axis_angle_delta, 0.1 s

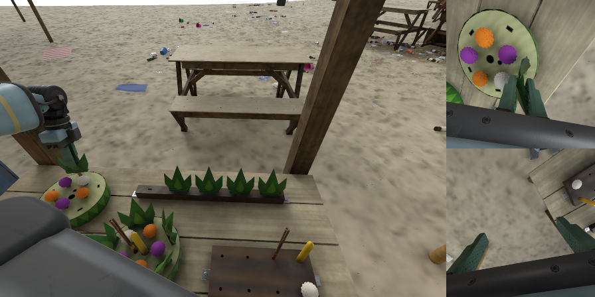R 325 -327 336, 0 0 -100, 0 100 0, 110. L 372 657 110, -25 -14 -96, 81 51 -29, 15. Base. Head 23 42. Camera 153 32 569, 68 29 -67, 39 -92 0

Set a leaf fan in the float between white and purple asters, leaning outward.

right position: 0.0 0.0 0.0
left position: 0.0 0.0 -0.7; gripper: 1.2
